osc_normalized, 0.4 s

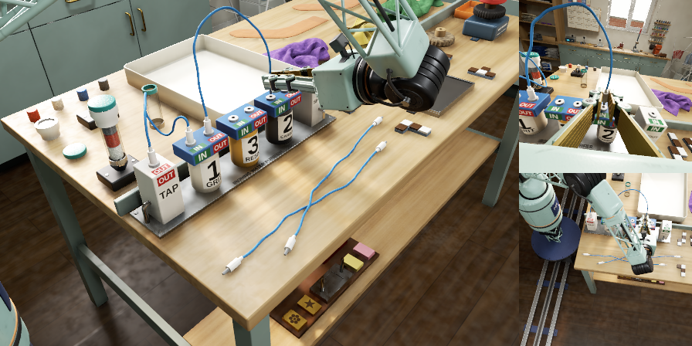R 775 -174 178, -1 95 -31, 100 1 0, 12. Camera 98 -810 641, 55 57 -61, 69 -72 -5

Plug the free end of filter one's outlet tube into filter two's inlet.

[-0.004, 0.000, -0.053, 0.000, 0.000, 0.000, 0.92]
